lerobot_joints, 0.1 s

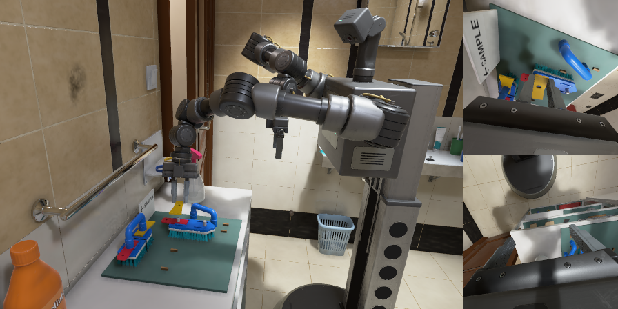R joints 118 -7 -88 120 -74 23 -139, 314 43 247, 0 0 -100, 0 100 0, 110. L joints 101 -2 -129 58 -78 21 58, 628 177 102, -1 30 -95, -100 -2 0, 26. Torso joints 711. Base. Camera 415 1064 568, 5 -95 -32, -100 -7 3
{"right_j1.pos": 118.1, "right_j2.pos": -7.3, "right_j3.pos": -87.5, "right_j4.pos": 119.8, "right_j5.pos": -74.2, "right_j6.pos": 23.2, "right_j7.pos": -138.9, "right_grip.pos": 100, "left_j1.pos": 101.1, "left_j2.pos": -2.0, "left_j3.pos": -129.1, "left_j4.pos": 58.3, "left_j5.pos": -77.7, "left_j6.pos": 21.0, "left_j7.pos": 58.2, "left_grip.pos": 23, "t1.pos": 711.2, "forward.pos": 0.0, "left.pos": 0.0, "turn_left.pos": 0.0}

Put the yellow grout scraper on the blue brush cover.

{"right_j1.pos": 118.2, "right_j2.pos": -7.3, "right_j3.pos": -87.5, "right_j4.pos": 119.8, "right_j5.pos": -74.2, "right_j6.pos": 23.3, "right_j7.pos": -138.9, "right_grip.pos": 100, "left_j1.pos": 101.3, "left_j2.pos": -1.4, "left_j3.pos": -130.4, "left_j4.pos": 58.4, "left_j5.pos": -77.9, "left_j6.pos": 23.9, "left_j7.pos": 65.6, "left_grip.pos": 15, "t1.pos": 710.7, "forward.pos": -0.1, "left.pos": 0.0, "turn_left.pos": 0.0}
